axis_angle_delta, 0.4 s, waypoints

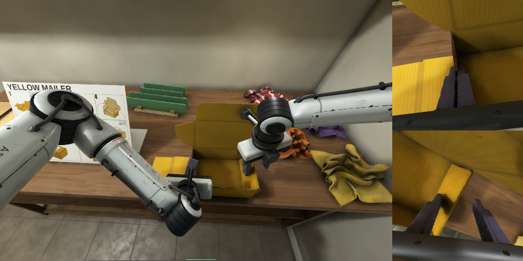R 387 -203 68, 5 -17 -98, 29 -94 18, 62. L 412 16 21, 74 -4 -67, -6 -100 0, 2. Base. Head 0 49. Camera 147 0 534, 66 0 -75, 0 -100 0

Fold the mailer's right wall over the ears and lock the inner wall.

right position: 0.7 1.2 1.2; rotation: -0.26 -0.16 0.95 34.3; gripper: 6.1
left position: -0.3 0.1 -0.9; rotation: 0.94 -0.07 -0.32 0.4; gripper: 0.0
base: 0.0 0.0 0.0
head: 0.1 -0.1
